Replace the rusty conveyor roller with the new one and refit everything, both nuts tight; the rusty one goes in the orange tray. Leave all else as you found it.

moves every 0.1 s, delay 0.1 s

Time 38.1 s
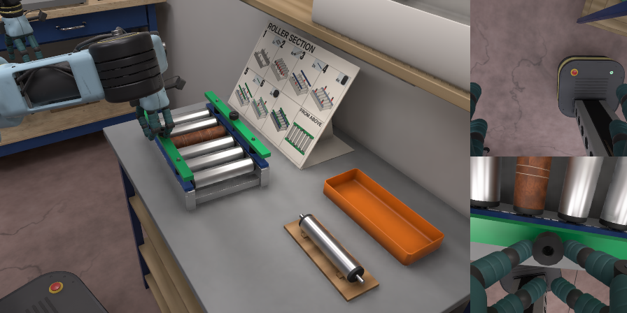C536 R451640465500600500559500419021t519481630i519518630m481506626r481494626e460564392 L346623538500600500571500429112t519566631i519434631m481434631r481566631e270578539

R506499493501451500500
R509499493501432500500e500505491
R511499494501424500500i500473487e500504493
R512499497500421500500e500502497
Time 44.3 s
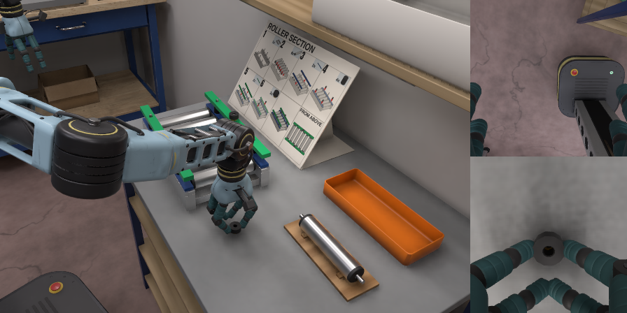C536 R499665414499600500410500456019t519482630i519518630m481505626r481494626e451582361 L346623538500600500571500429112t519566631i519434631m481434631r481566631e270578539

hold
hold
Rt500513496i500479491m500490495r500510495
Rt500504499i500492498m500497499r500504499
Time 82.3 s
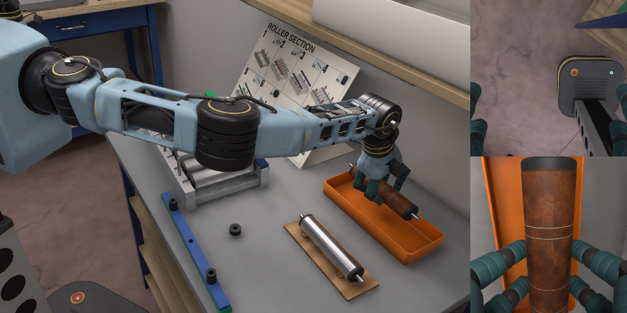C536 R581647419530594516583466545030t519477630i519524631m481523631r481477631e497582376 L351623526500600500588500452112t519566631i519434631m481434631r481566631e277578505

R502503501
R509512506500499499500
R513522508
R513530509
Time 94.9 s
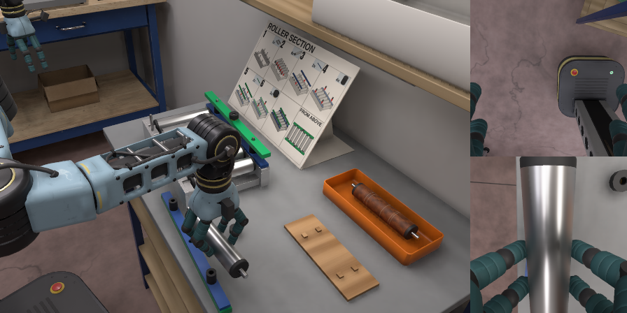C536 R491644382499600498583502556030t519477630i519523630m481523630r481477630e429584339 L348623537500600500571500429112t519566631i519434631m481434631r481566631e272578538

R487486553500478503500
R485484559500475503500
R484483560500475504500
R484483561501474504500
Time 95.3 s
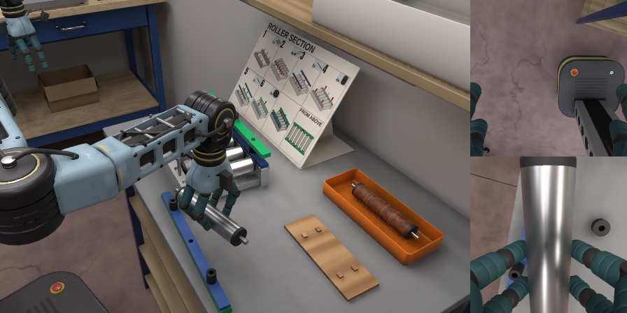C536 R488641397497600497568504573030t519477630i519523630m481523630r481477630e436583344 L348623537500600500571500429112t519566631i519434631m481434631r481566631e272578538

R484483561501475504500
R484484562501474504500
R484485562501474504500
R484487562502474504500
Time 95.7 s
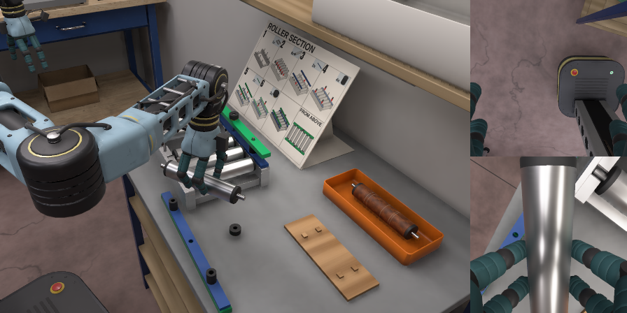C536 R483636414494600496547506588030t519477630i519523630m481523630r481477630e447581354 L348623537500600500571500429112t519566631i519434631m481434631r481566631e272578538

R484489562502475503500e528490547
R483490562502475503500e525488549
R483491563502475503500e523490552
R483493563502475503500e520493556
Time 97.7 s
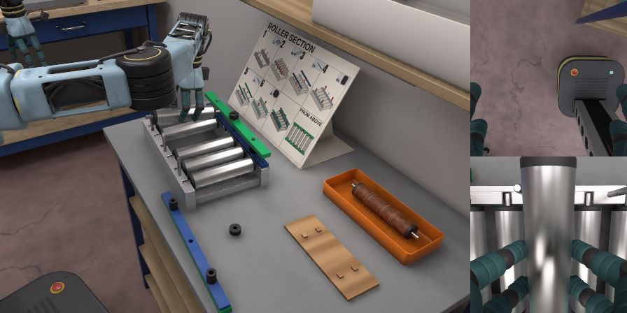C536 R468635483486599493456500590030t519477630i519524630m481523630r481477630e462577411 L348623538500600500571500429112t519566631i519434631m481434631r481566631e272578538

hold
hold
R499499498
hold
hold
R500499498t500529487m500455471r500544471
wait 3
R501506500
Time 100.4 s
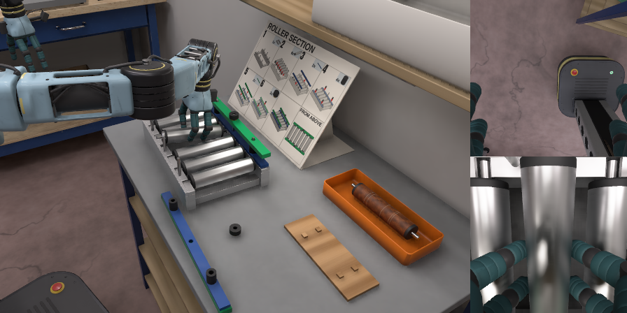C536 R473652485486599493456500590030t519477630i519524630m481523630r481477630e461585415 L348623538500600500571500429112t519566631i519434631m481434631r481566631e272578538

R506502502502500497500
R504503501502500496500
R502503500502500495500
R501503500503500495500
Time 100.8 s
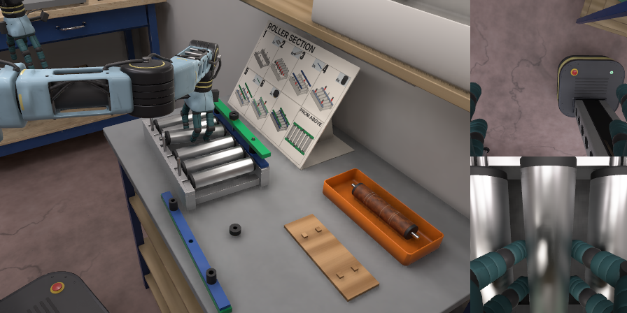C536 R474653485488599494456500590030t519477630i519524630m481523630r481477630e461584415 L348623538500600500571500429112t519566631i519434631m481434631r481566631e272577538

R500503500503500495500
R499503499503500495500
R499503499502500495500
R499502498502500496500
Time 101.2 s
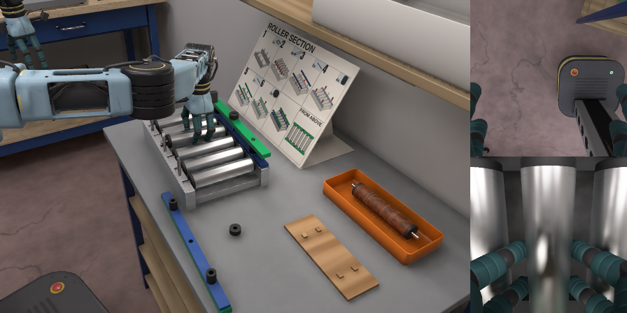C536 R475655486494600497456500590030t519477630i519524630m481523630r481477630e462584414 L348623538500600500571500429112t519566631i519434631m481434631r481566631e271577538

R499502499502500496500
R499502498502500497500
R499502498502500497500
hold
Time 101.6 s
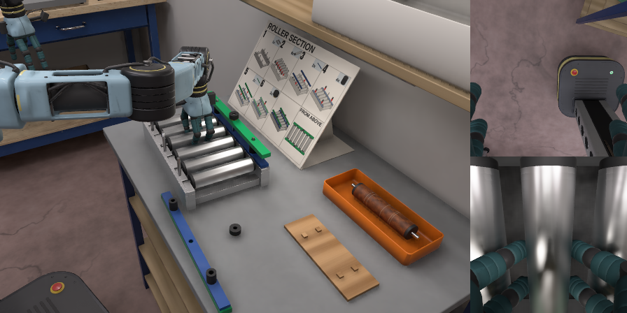C536 R475656486499600499456500590030t519477630i519524630m481523630r481477630e462584412 L348623538500600500571500429112t519566631i519434631m481434631r481566631e272577538

R499500499501500498500
hold
R499499499
hold
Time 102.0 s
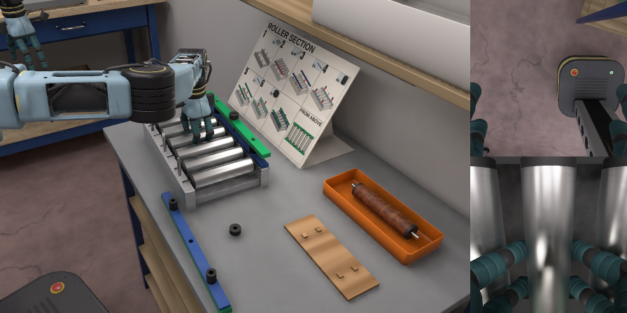C536 R475657485501600501456500590030t519477630i519524630m481523630r481477630e462584411 L348623538500600500571500429112t519566631i519434631m481434631r481566631e272577538

hold
R499500499t500515495i500474490m500474490r500526489
Rt501500500i500499500m500499500r500499500
Rt500498500i500502500m500502500r500498500
Rt500498500i500502500m500502500r500498500
hold
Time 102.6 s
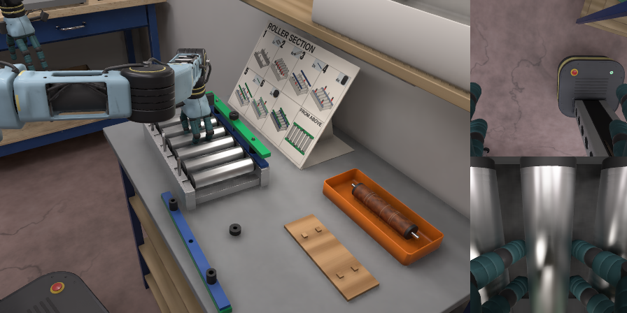C536 R475656486501600501456500590035t519475630i519526631m481526631r481474630e462584411 L347623538500600500571500429112t519566631i519434631m481434631r481566631e272577538

hold
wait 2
R500494499
R500484499
R500471499499496501500m500500499
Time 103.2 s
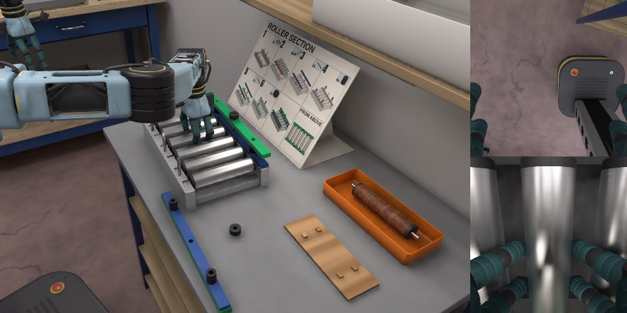C536 R475656485501600501456500590036t519474630i519527631m481526631r481474630e462584411 L348623538500600500571500429112t519566631i519434631m481434631r481566631e272577538

R500458499498490503500
R500449496496481505500t500499500i500501500m500502500r500499500
R500442491494472507500t500498501
R501447477491467507500i500502500m500502501r500498501
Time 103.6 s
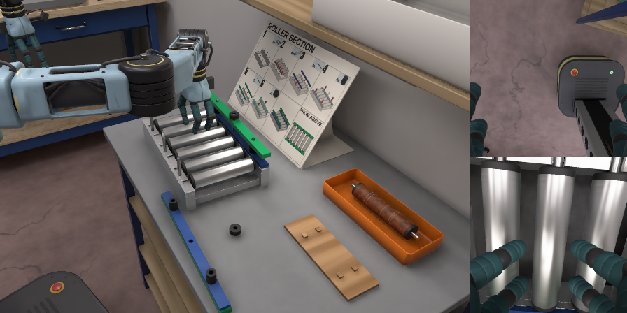C536 R475643485498600498445500583037t519474630i519527631m481527630r481473630e462580411 L347623538500600500571500429112t519566631i519434631m481434631r481566631e272577538

R502461460489464507500e501482485
R502477444488465505500
R502490435487466504500
R502496431487468503500
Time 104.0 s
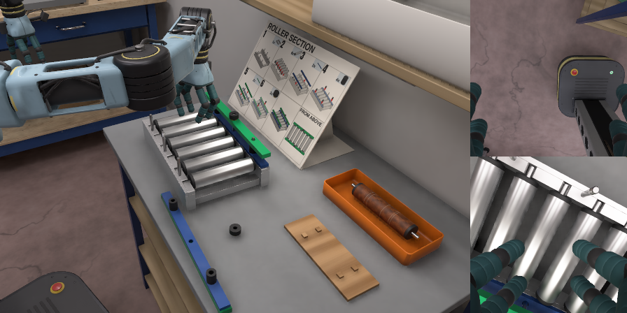C536 R475631472495599486417504556040t519472631i519528631m481528631r481472631e463575406 L347623538500600500571500429112t519566631i519434631m481434631r481566631e272577538

R502499431487468503500
R502500430487468502500
R501501430487468502500
R501500430487469502500
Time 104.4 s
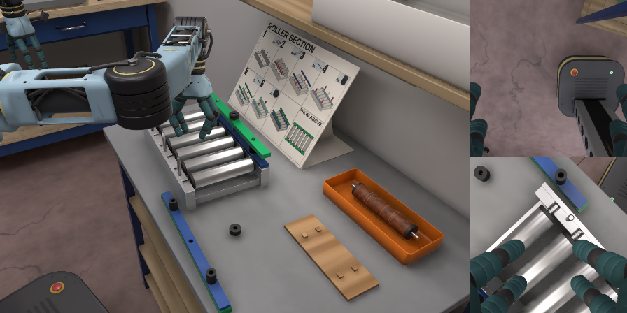C536 R476630453499596473404507527040t519472631i519528631m481528631r481471631e463574392 L348623538500600500571500429112t519566631i519434631m481434631r481566631e272577538

R501500430487469503500
R501500430487469503500
R501501430487469503500
R501502430488470502500
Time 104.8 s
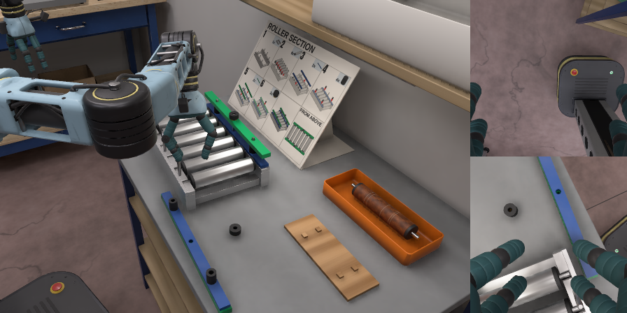C536 R477630427510592461401505487040t519472631i519528631m481528631r481471631e459576376 L348623538500600500571500429112t519566631i519434631m481434631r481566631e272577538

R501504431489473502500
R500506437491479501500
R500508448
R499508463
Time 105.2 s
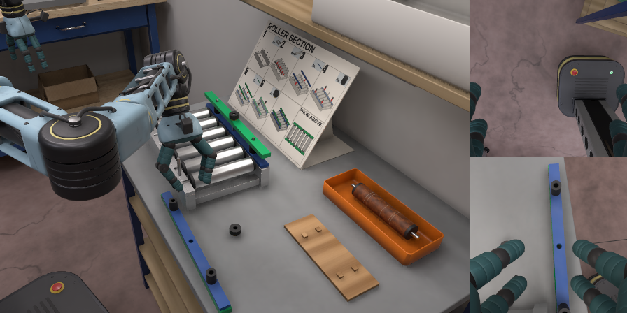C536 R478631408520588456408501461040t519472631i519528631m481528631r481471631e450579358 L348623537500600500571500429112t519566631i519434631m481434631r481566631e272577538

hold
R500502491
hold
hold
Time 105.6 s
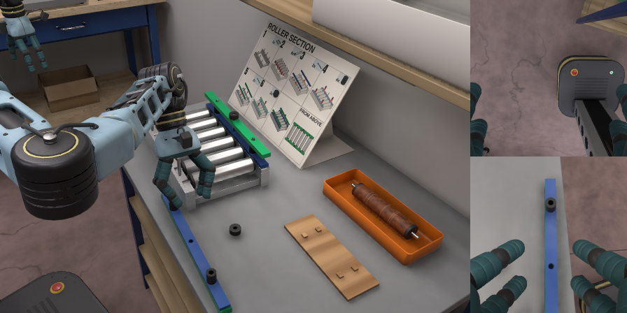C536 R478633399522587455410500457040t519472631i519528631m481528631r481471631e444581351 L348623537500600500571500429112t519566631i519434631m481434631r481566631e272577538

R499500499
hold
hold
R499500500
hold
R499500500
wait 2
R499512495
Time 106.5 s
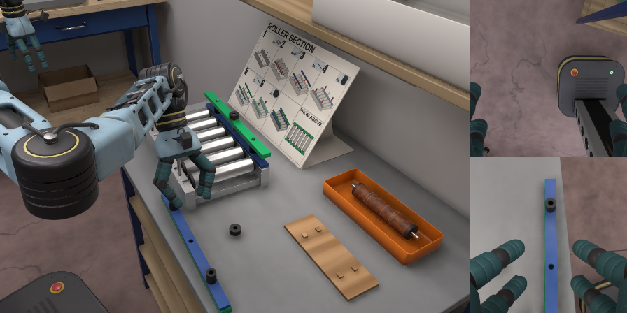C536 R478633399522587455410500457040t519472631i519528631m481528631r481471631e444581351 L348623537500600500571500429112t519566631i519434631m481434631r481566631e272577538

R500525491
R500536490
R499539493
R499540496
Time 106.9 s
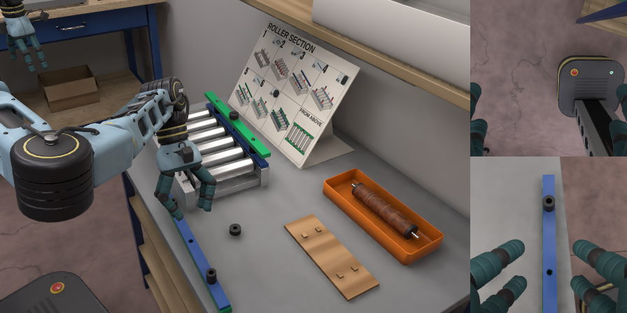C536 R479641397522587455410500457040t519472631i519528631m481528631r481471631e443581350 L348623537500600500571500429112t519566631i519434631m481434631r481566631e272577538

R499540498
R499540499
R498539500
R499534500
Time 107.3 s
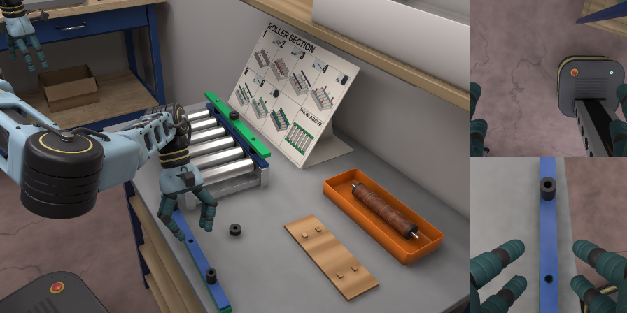C536 R479654396521586454410500457040t519472631i519528631m481528631r481471631e445582352 L348623538500600500571500429112t519566631i519434631m481434631r481566631e272577538

R499526500
R499516499
hold
hold
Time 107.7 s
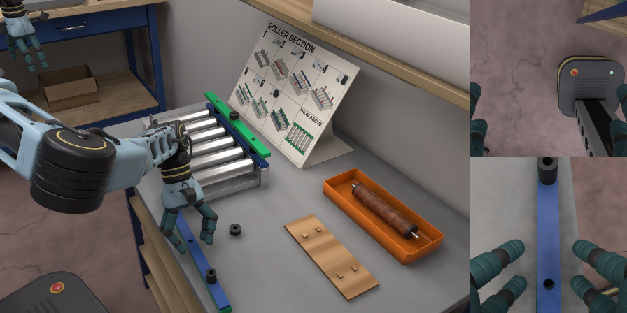C536 R478663396522586455410500457040t519472631i519528631m481528631r481471631e447583355 L348623538500600500571500429112t519566631i519434631m481434631r481566631e272577538

hold
hold
Rt499505501i500495501m500494500r500506500
Rt499511501i500489501m500488500r500512500
Rt500512500i500489500m500488500r500512500
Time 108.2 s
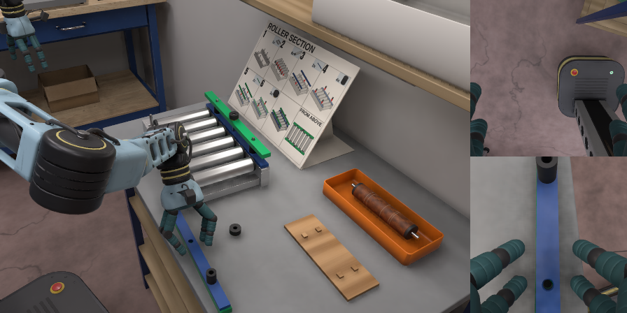C536 R478663396522587455410500457038t519473631i519528631m481527631r481473631e447583354 L348623537500600500571500429112t519566631i519434631m481434631r481566631e272577538

Ri500488500m500489500r500511500
Rt500510496i500486495m500487495r500514495
Rt500519491i500472485m500472485r500530484
Rt500527483i500462471m500458469r500543468
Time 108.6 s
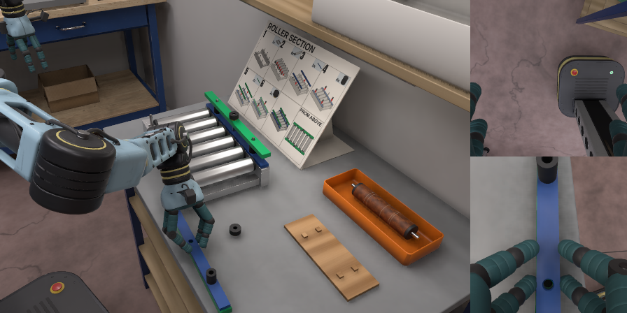C536 R478663396522587455410500457011t519486630i519513630m481517631r481482632e447583354 L348623538500600500571500429112t519566631i519434631m481434631r481566631e272577538

Rt500522485i500468474m500457466r500544465
R499499500t500519487i500472477m500458467r500543466
Rt500520487i500471476m500457466r500544465
hold
Rm500457465r500544464
Rt500520486
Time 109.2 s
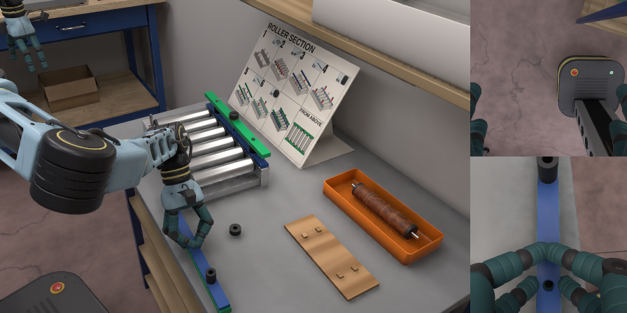C536 R478663396522587455410500457000t519494626i519504625m481515630r481484631e447583355 L348623537500600500571500429112t519566631i519434631m481434631r481566631e272577538

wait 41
R499498500
hold
hold
hold
hold
hold
R499494500
R499487500
R499473500
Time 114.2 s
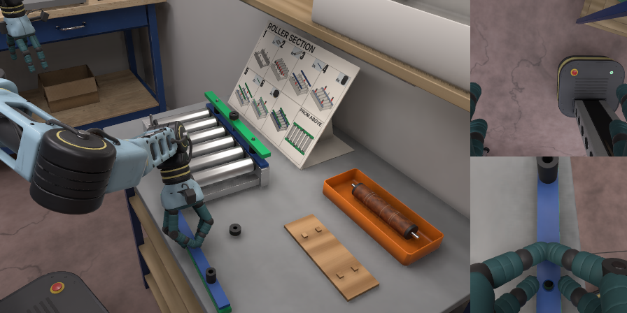C536 R478663396522587455410500457000t519494626i519504625m481515630r481484631e447583354 L348623537500600500571500429112t519566631i519434631m481434631r481566631e272577538

R499461500
R499451499
R499447500
R498445504
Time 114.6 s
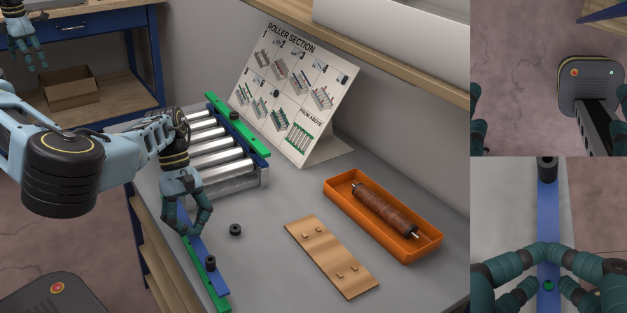C536 R478654396522587455410500457000t519494626i519504625m481515630r481484631e445582351 L348623537500600500571500429112t519566631i519434631m481434631r481566631e272577538

R496448510
R492460523
R488474537
R485488548
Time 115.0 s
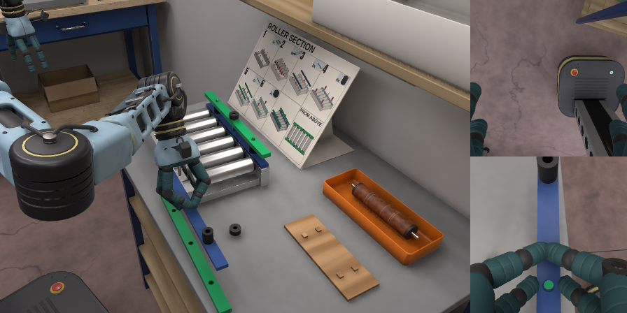C536 R477636399522587456410500457000t519494626i519504625m481515630r481484631e444580351 L348623537500600500571500429112t519566631i519434631m481434631r481566631e272577538

R483496553
R482499554e531496549
R481500553e528496551
R481501553e524495554 Le500499500
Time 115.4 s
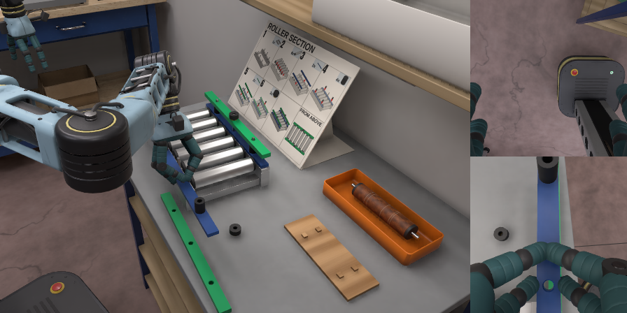C536 R473633415522586455410500457000t519494626i519504625m481515630r481484631e454580364 L348623538500600500571500429112t519566631i519434631m481434631r481566631e272577538

R480502554e520494555
R481501554501499500500e516488558 Le501501500
R481501554e511483560
R482500554e507479559
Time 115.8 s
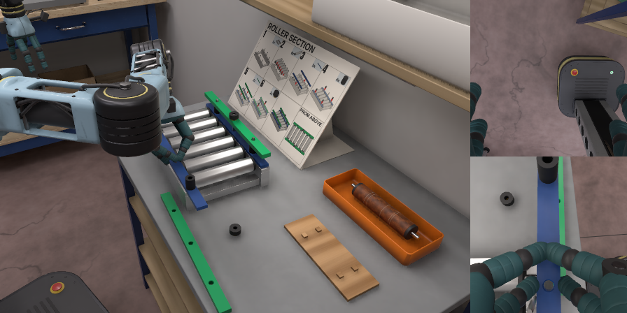C536 R467634433522586455410500457000t519494626i519504625m481515630r481484631e461578382 L348623538500600500571500429112t519566631i519434631m481434631r481566631e272576538

R482500553e501477562
R482500553e496474562
R482501552e491476561
R484500547e490483551
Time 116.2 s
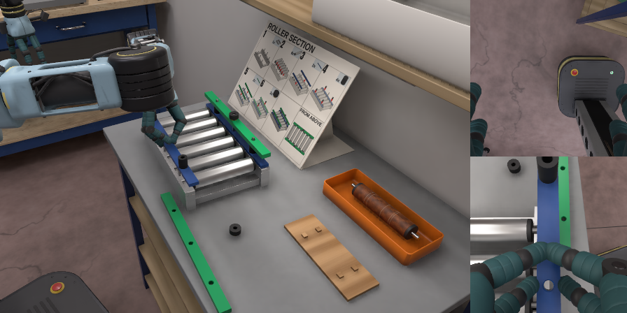C536 R462634448522586454410500456000t519494626i519504625m481515630r481484631e463571402 L348623538500600500571500429112t519566631i519434631m481434631r481566631e272577538

R487500539
R491500524
hold
R498499503
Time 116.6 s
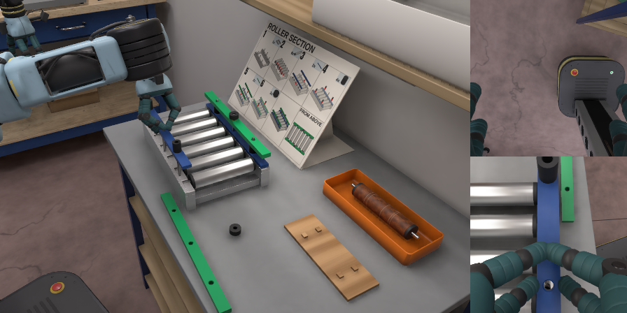C536 R456635464522586454410500456000t519494626i519504625m481515630r481484631e460567417 L347623538500600500571500429112t519566631i519434631m481434631r481566631e272577538

hold
hold
hold
hold
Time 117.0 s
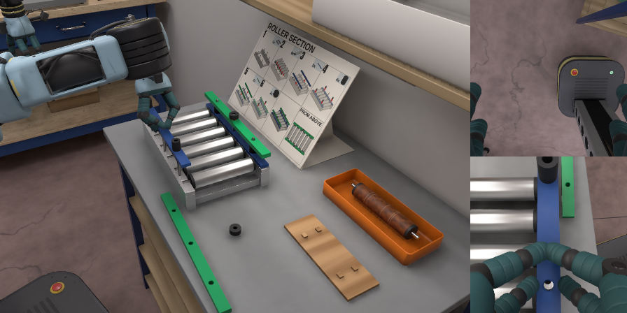C536 R456635465522587455410500456000t519494626i519504625m481515630r481484631e459567418 L348623538500600500571500429112t519566631i519434631m481434631r481566631e272577538

hold
hold
hold
hold
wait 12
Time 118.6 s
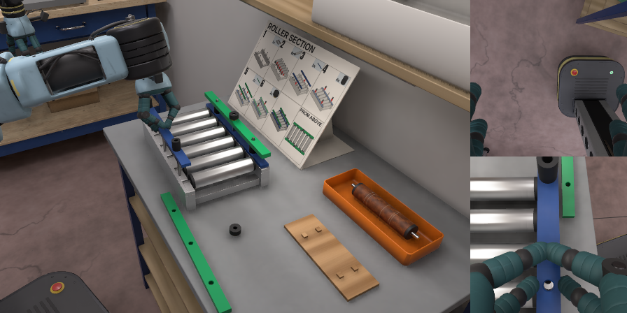C536 R456635465522587455410500456000t519494626i519504625m481515630r481484631e459567418 L348623538500600500571500429112t519566631i519434631m481434631r481566631e272577538

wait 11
R500501498
R501503497
R501504497
R501504497
R500504498
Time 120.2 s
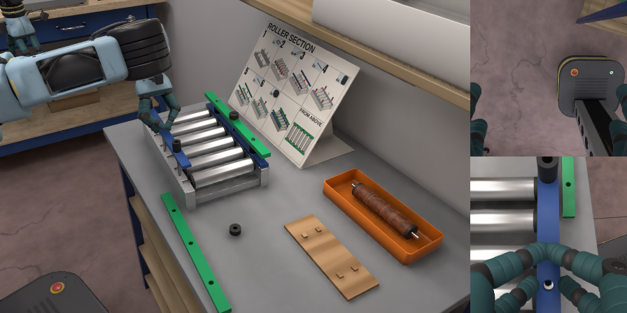C536 R456635465522587455410500456000t519494626i519504625m481515630r481484631e460567417 L347623538500600500571500429112t519566631i519434631m481434631r481566631e272577538

R500504499
R500505499
R500506499
R500507499
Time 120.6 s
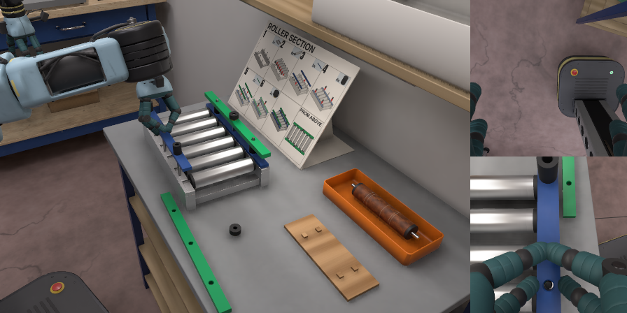C536 R457637465522587455410500456000t519494626i519504625m481515630r481484631e460568418 L348623538500600500571500429112t519566631i519434631m481434631r481566631e272577538

R500508499
R499508499
R499508499
hold
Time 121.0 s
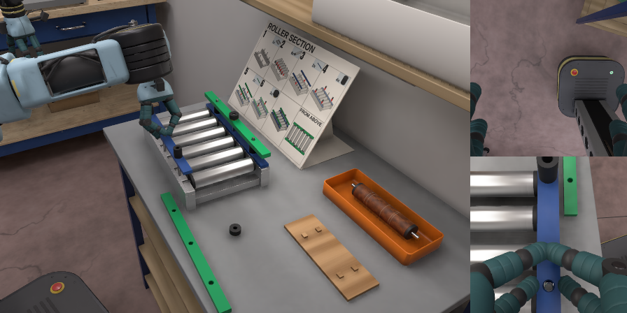C536 R457640465522587455410500456000t519494626i519504625m481515630r481484631e460569418 L348623538500600500571500429112t519566631i519434631m481434631r481566631e272577538

hold
hold
hold
hold
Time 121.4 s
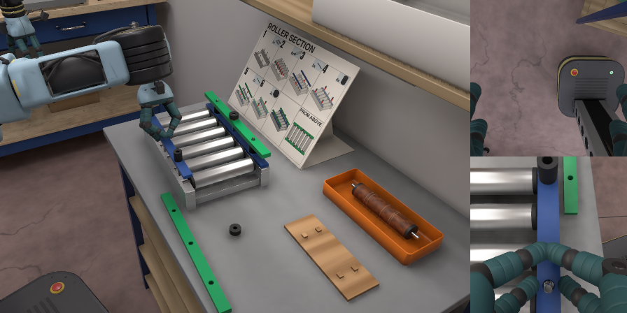C536 R457641465522587455410500456000t519494626i519504625m481515630r481484631e460570418 L348623538500600500571500429112t519566631i519434631m481434631r481566631e272577538

hold
hold
hold
hold
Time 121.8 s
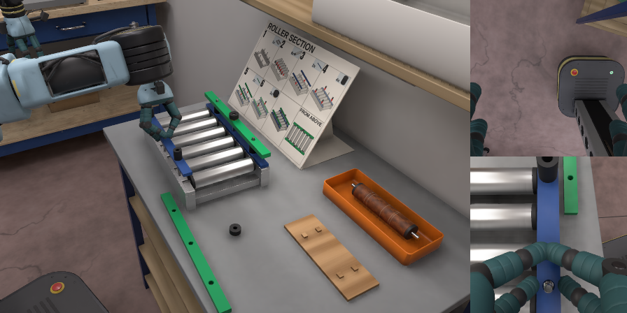C536 R457641465522587455410500456000t519494626i519504625m481515630r481484631e460570418 L348623538500600500571500429112t519566631i519434631m481434631r481566631e272577538

hold
hold
hold
hold
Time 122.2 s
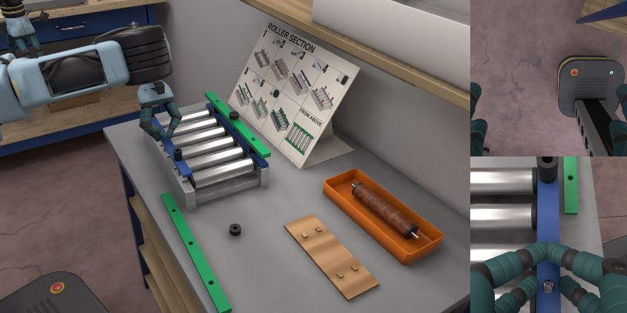C536 R457641465522587455410500456000t519494626i519504625m481515630r481484631e460570418 L348623538500600500571500429112t519566631i519434631m481434631r481566631e272577538

hold
hold
hold
hold
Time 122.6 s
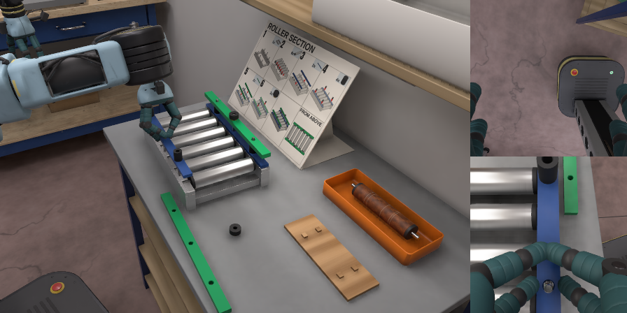C536 R457641465522587455410500456000t519494626i519504625m481515630r481484631e460570418 L348623538500600500571500429112t519566631i519434631m481434631r481566631e272577538

R500500499
R500503499501500501500
R500509499
R500515499
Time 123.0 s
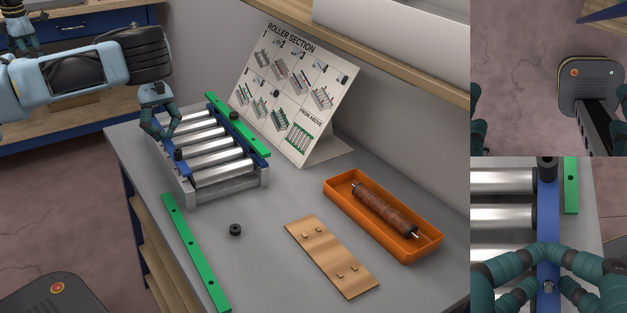C536 R457642465522587455410500456000t519494626i519504625m481515630r481484631e460570418 L348623538500600500571500429112t519566631i519434631m481434631r481566631e272577538

R499520498
R499522499
R499520499
R500515499
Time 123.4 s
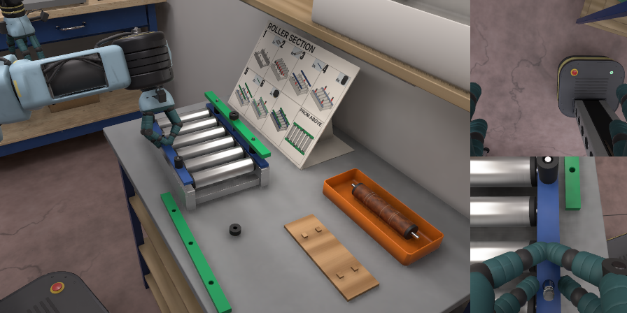C536 R457647465521587456410500456000t519494626i519504625m481515630r481484631e460573419 L348623538500600500571500429112t519566631i519434631m481434631r481566631e272577538

R500509499
hold
hold
hold
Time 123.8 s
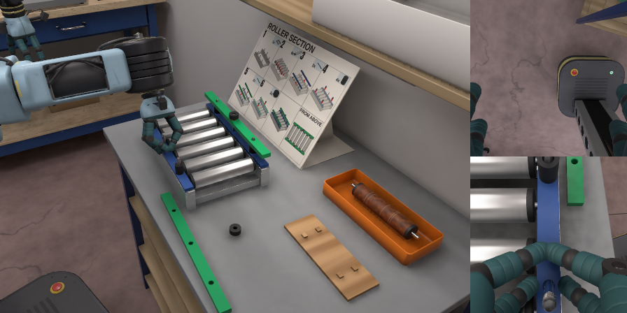C536 R457651465521587456410500456000t519494626i519504625m481515630r481484630e460575420 L347623538500600500571500429112t519566631i519434631m481434631r481566631e272577538

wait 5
Rt500520487m500457466r500544465
Rt500511493i500481486m500466478r500534477
Rt500493502i500504501m500490495r500510495
Rt500480505i500522506m500510501r500490501
Rt500480505i500524506m500513501r500487501
Rm500514501r500486501
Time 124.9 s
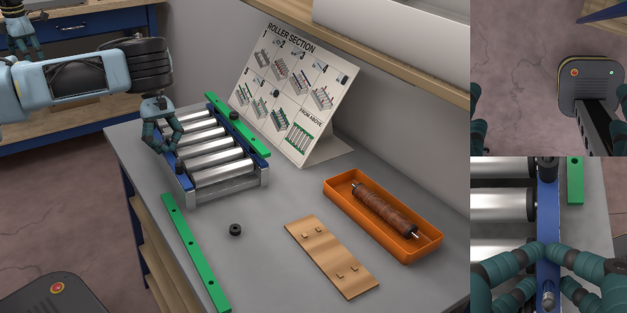C536 R457652465521587456410500456000t519490627i519505625m481516630r481483630e460575420 L347623538500600500571500429112t519566631i519434631m481434631r481566631e272577538

Rm500508500r500492500
Rt499496500m500502500r500498500
Rr500501500
Ri500501500
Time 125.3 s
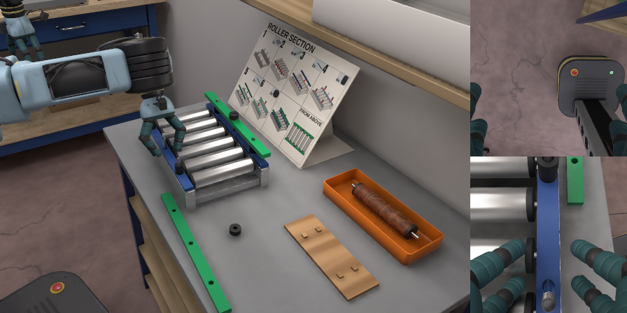C536 R457652465521587456410500456038t519473631i519527631m481529631r481471631e460575420 L347623538500600500571500429112t519566631i519434631m481434631r481566631e272577538

R500497499e499496502
R500486499e499489500
R500472498e500484495
R500455496t500501500
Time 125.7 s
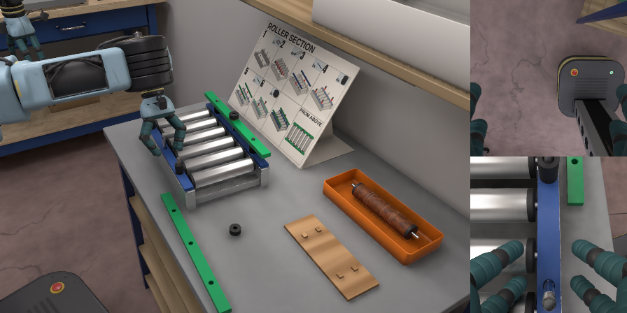C536 R457651465521587456410500456040t518471631i519528631m481528631r481472631e460574420 L348623538500600500571500429112t519566631i519434631m481434631r481566631e272577538

R502446490501500501500
R508453473504500502500
R514467455508500504500
R519483440510500505500
